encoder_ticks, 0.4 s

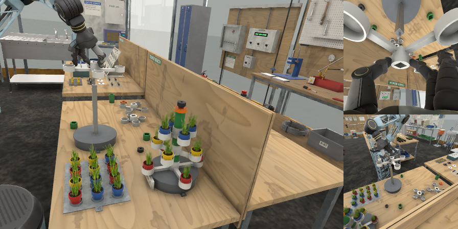R joints -21 42 -98 113 71 90 156, 548 -325 1190, 47 19 -86, -37 93 0, 43, tips 0 -35 175, 30 100 174, 0 31 177, -30 100 174. Torso joints 476. Camera -15 -1368 1408, 69 62 -37, 69 -72 10
1805,2527,936,3328,2856,3076,3825,43,0,-35,175,30,100,174,0,31,177,-30,100,174,476

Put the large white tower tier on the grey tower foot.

1835,2525,954,3343,2851,3064,3796,28,0,-23,172,30,100,175,0,15,172,-30,100,175,476
